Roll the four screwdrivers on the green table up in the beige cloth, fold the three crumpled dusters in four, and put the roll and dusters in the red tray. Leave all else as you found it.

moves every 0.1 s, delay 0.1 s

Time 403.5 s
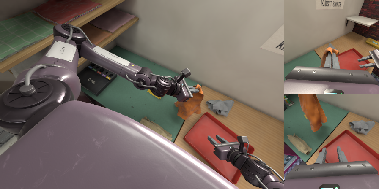C559 R593658280491574567599500512035e618559176 L566616325588544520522500402002e436562339 E535559

R501502494492504499500 L504526491500501502500
R500501496492504499500 L501527493499501502500
R499501499494503499500 L496527498499501502500
R497501501496502499500 L490527502500501503500
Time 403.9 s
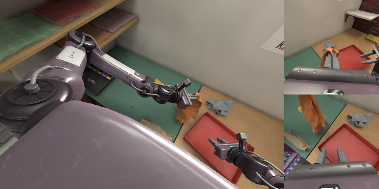C559 R595659277497582557600500506035e618559177 L569630322586547518520500402002e442568339 E535559

R496500502497501500500 L487524505500501502500
R495500504498501500500 L484523507499501502500e495502498
R496500504498501500500 L482522508499501502500e494499499
R496500504497501500500 L482521509500501502500
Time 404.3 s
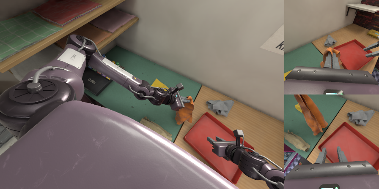C559 R593660278498585553600500504035e619560180 L563641324585550516519500402002e441570338 E535559

R495500505497501500500 L481520511500501502500
R494500505498501500500e504501514 L481520510500501502500
R494500505498501499500e504501515 L480519511500500502500
R495500505497501499500e503504514 L480519510499500502500
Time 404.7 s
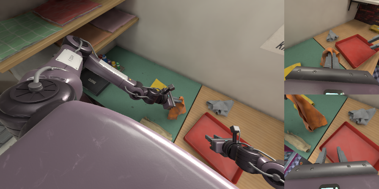C559 R592660281499587550600500503035e621561185 L555651329583553515517501402002e437571337 E535559

R494501506497501500500 L481520510499501502500
R494501506498501500500 L481520510500501502500
R494501507498501500500 L481520509500501503500
R493501507497501500500 L481519508500501503500
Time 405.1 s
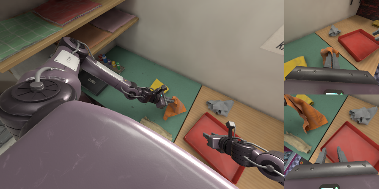C559 R590661283500588547600500501035e622563190 L547660333582556514517500401002e434571336 E535559

R492501508497502500500 L481520508500501502500
R492502509498502500500 L480520509500501502500
R492502510498501500500 L480519509500501503500
R490503511497501500500 L480519509499501503500
